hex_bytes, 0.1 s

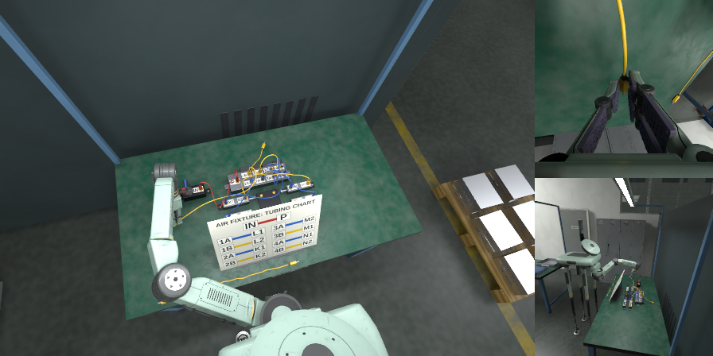R -284 1093 320, -2 91 -41, 55 -33 -76, 12. Base. Camera 1189, 7 90 43, 100 -8 0

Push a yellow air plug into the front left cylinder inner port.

80783877183A8DB844FFF800800800
